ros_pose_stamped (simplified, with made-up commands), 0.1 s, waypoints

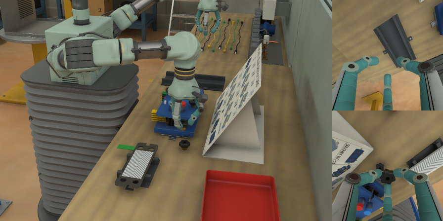R 510 -378 124, 0 0 -100, -95 -30 0, 29, tips 0 -22 146, 20 11 146, -19 12 146. L 492 265 238, 0 0 -100, 0 -100 0, 44, tips 0 30 147, 26 -15 146, -26 -15 146. Base. Camera 684 -1395 692, -19 87 -46, 97 22 1
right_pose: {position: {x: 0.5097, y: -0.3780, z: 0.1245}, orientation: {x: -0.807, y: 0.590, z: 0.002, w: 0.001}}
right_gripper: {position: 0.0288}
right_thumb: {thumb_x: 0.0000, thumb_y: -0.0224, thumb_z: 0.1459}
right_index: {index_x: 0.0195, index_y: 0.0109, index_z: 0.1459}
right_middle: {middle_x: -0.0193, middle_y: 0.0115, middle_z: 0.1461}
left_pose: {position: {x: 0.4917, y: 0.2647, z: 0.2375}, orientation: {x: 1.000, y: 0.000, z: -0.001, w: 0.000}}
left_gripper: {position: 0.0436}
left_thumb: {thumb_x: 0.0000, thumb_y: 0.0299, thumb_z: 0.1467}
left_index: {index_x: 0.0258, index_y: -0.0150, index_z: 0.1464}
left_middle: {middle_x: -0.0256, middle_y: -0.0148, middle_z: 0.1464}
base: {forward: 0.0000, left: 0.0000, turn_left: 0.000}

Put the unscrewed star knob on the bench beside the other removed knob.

right_pose: {position: {x: 0.5096, y: -0.3990, z: 0.0867}, orientation: {x: -0.738, y: 0.675, z: -0.001, w: 0.000}}
right_gripper: {position: 0.0132}
right_thumb: {thumb_x: 0.0000, thumb_y: -0.0104, thumb_z: 0.1407}
right_index: {index_x: 0.0036, index_y: 0.0019, index_z: 0.1379}
right_middle: {middle_x: -0.0046, middle_y: 0.0028, middle_z: 0.1387}
left_pose: {position: {x: 0.4922, y: 0.2653, z: 0.2369}, orientation: {x: 1.000, y: 0.000, z: -0.001, w: 0.000}}
left_gripper: {position: 0.0432}
left_thumb: {thumb_x: 0.0000, thumb_y: 0.0301, thumb_z: 0.1467}
left_index: {index_x: 0.0262, index_y: -0.0151, index_z: 0.1465}
left_middle: {middle_x: -0.0255, middle_y: -0.0153, middle_z: 0.1465}
base: {forward: 0.0003, left: 0.0003, turn_left: 0.000}
